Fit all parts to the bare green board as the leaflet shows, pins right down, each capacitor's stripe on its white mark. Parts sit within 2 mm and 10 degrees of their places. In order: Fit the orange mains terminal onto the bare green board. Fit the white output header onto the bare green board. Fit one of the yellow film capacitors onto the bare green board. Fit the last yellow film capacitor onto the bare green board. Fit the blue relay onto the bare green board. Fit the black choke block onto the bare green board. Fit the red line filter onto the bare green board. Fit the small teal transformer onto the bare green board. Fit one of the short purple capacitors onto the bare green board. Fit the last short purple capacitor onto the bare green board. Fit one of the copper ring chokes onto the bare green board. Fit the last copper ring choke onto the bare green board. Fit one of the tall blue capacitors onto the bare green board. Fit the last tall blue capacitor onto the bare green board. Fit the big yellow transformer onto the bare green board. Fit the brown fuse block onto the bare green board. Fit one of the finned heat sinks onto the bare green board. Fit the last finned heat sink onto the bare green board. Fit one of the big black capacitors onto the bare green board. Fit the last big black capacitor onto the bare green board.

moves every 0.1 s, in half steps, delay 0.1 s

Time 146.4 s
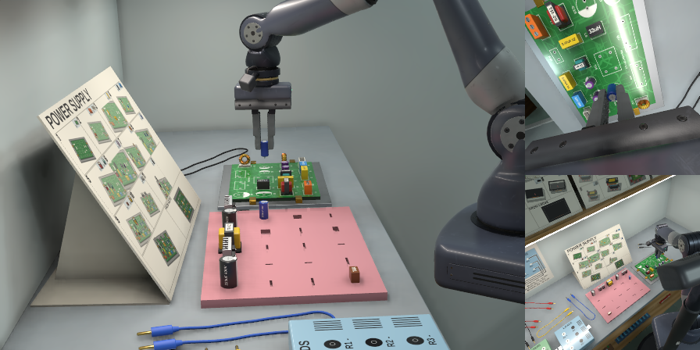C517 R498597616500600499400500503014e566499581

R501526513502496501500
R501516504
R502506501
hold
hold
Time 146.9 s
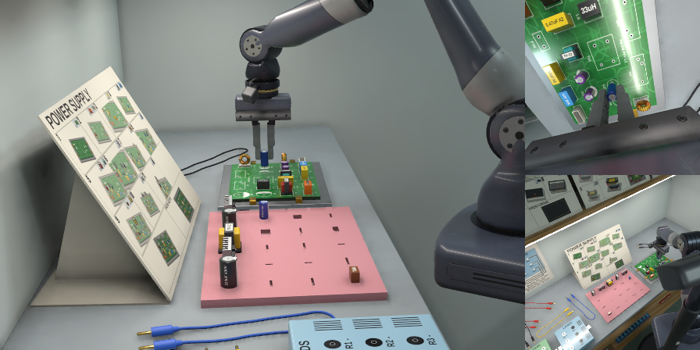C517 R498603619500600500400500500014e563501584

R502500501
R502502501
R502504501
R502506501
R502508501
R502508501
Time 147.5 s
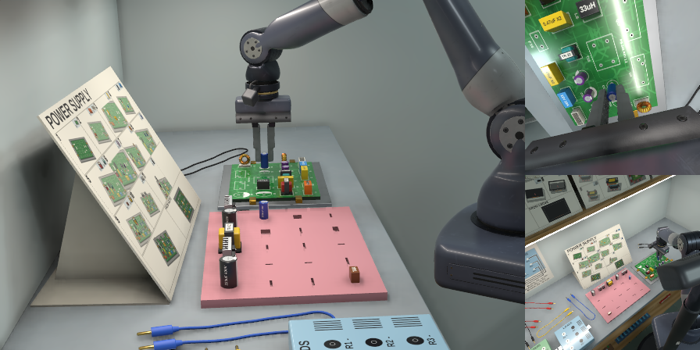C517 R498604619500600500400500500014e563502585

R502508501
R502508501
R502506501
hold
hold
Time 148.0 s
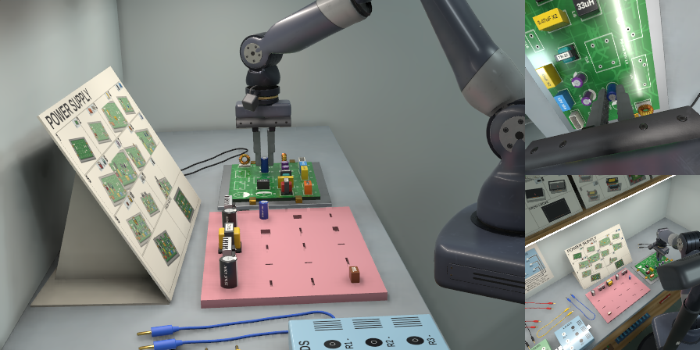C517 R498606619500600500400500500014e562502585

R502502501500500500510
R502502501500500500509
hold
hold
R502492499
R502482499
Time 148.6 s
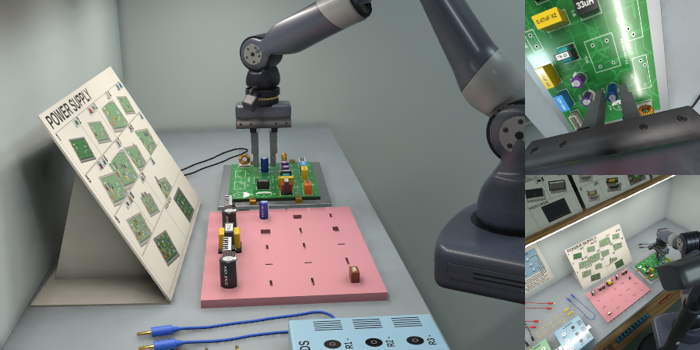C517 R498607619500600500400500500023e562503585

R502470494
R501456482
R501454459500498500500
R500462432
R500474411500498500506
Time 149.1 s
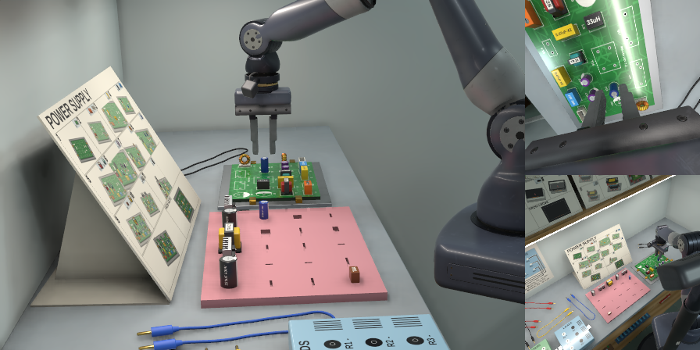C517 R498598615500600500400500500023e565499581

R498482400
R499488396
R500494394
R500498394
R497498398498498499500
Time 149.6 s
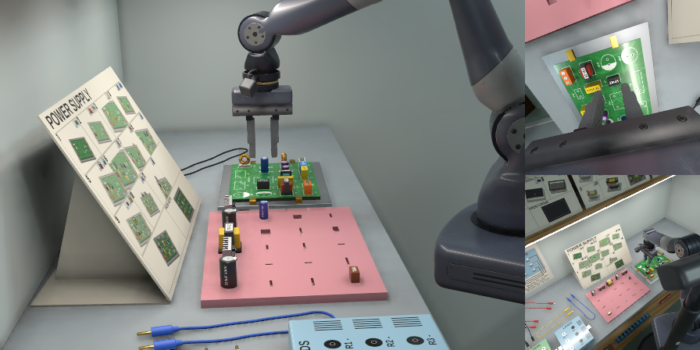C517 R497594588500600501400500499029e570494569

R498500400
R499504398
R499508404498498501500
R499514419
R500516446
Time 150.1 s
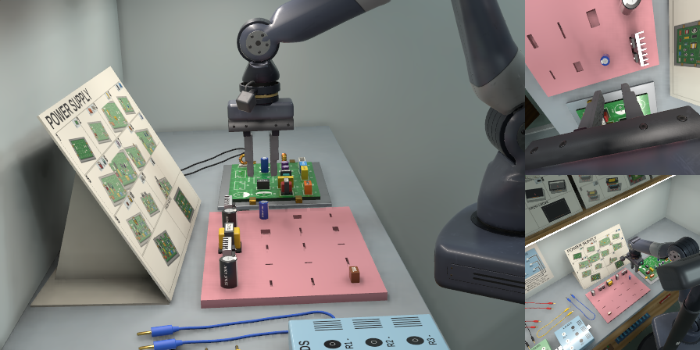C517 R496595560500600500400500497029e570494560

R500518471
R501514490
hold
hold
R502498501
